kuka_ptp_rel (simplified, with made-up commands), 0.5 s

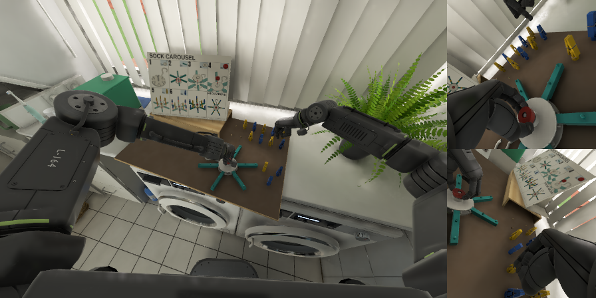R joints 75 50 -81 84 90 -50 -16, 604 -219 123, 0 0 -100, 71 71 0, 0, tips 18 37 68, 14 40 105, 6 37 62, -9 34 56, -19 33 50. L joints 95 20 -122 103 43 -45 84, 519 -2 58, 0 0 -100, -90 44 0, 20, tips 12 -21 104, 20 -55 105, 6 -54 105, -8 -33 49, -18 -34 44. Torso joints 807. Base. Head 2 49. Camera 133 2 584, 65 3 -76, 4 -100 0

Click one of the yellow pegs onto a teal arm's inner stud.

R: SET_thumb({thumb_x 0.5, thumb_y 0.4, thumb_z 2.7})
R: SET_index({index_x 0.0, index_y 2.7, index_z 0.9})
L: PTP_REL {A1 -0.05, A2 0.42, A3 0.05, A4 0.81, A5 -0.49, A6 -0.42, A7 0.35}
L: GRIP(5.5)
L: SET_ring({ring_x 0.1, ring_y -0.4, ring_z -1.1})
L: SET_little({little_x -0.2, little_y -1.0, little_z -0.8})
